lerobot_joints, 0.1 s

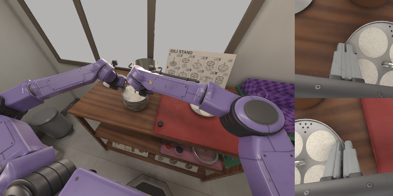R joints 110 -8 84 72 47 100 53, 541 146 902, 55 -1 -83, -3 -100 0, 7. L joints 132 72 60 117 59 81 22, 545 307 903, 55 -2 -83, -2 -100 1, 2. Torso joints 568. Base. Head 17 45. Camera 128 24 1286, 68 21 -71, 29 -96 0
{"right_j1.pos": 109.8, "right_j2.pos": -8.4, "right_j3.pos": 84.3, "right_j4.pos": 72.1, "right_j5.pos": 47.0, "right_j6.pos": 100.2, "right_j7.pos": 52.6, "right_grip.pos": 8, "left_j1.pos": 131.9, "left_j2.pos": 72.1, "left_j3.pos": 59.9, "left_j4.pos": 117.3, "left_j5.pos": 59.4, "left_j6.pos": 80.9, "left_j7.pos": 21.7, "left_grip.pos": 2, "t1.pos": 567.7, "forward.pos": 0.0, "left.pos": 0.0, "turn_left.pos": 0.0, "pan.pos": 17.0, "tilt.pos": 45.0}

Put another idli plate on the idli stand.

{"right_j1.pos": 109.4, "right_j2.pos": -8.3, "right_j3.pos": 84.1, "right_j4.pos": 72.4, "right_j5.pos": 46.8, "right_j6.pos": 100.0, "right_j7.pos": 52.9, "right_grip.pos": 14, "left_j1.pos": 131.5, "left_j2.pos": 72.1, "left_j3.pos": 59.6, "left_j4.pos": 117.4, "left_j5.pos": 59.1, "left_j6.pos": 80.4, "left_j7.pos": 22.1, "left_grip.pos": 18, "t1.pos": 567.7, "forward.pos": 0.0, "left.pos": 0.0, "turn_left.pos": 0.0, "pan.pos": 17.0, "tilt.pos": 45.0}
